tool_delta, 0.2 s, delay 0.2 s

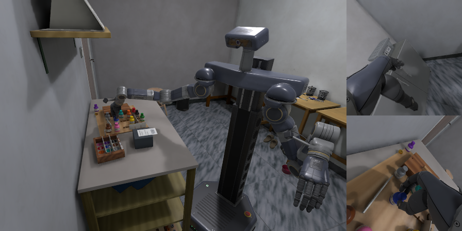R -400 614 1221, 0 100 -1, -62 1 78, 22, tips 15 28 125, 24 64 126, 6 66 126, -10 43 56, -22 42 51. L 443 508 453, -12 98 -16, 58 20 79, 96, tips 15 12 123, 21 -106 124, 4 -106 125, -13 -107 122, -28 -104 102. Base. Camera 680, 1 44 90, 100 -3 0

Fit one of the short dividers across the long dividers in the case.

R504500477499500489501t500501500i500501500m500499500r500498509l501498508 B500500500
